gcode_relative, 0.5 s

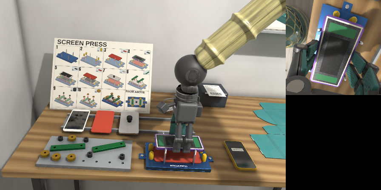R 621 -174 77, -1 0 -100, 88 -48 -1, 73. Base. Camera 172 249 533, 76 -47 -46, -49 -87 7

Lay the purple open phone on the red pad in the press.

G91 G1 X0.2 Y0.1 Z-26.9 A-0.1 B-0.3 C-0.5 S64.5
